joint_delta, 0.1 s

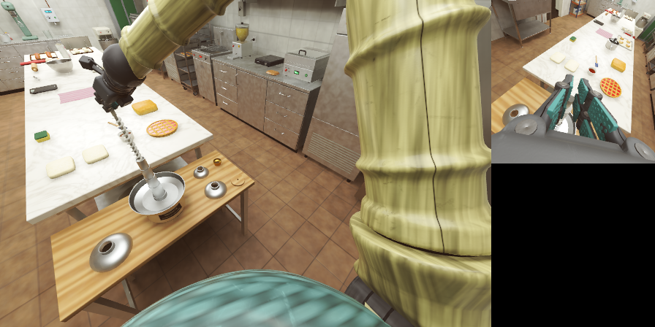R joints 143 6 47 102 75 13 78, 781 235 613, 60 57 -56, 68 -73 0, 12. Torso joints 770. Camera 127 -23 863, 69 -22 -69, -30 -95 0

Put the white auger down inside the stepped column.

R438527538516382552566488
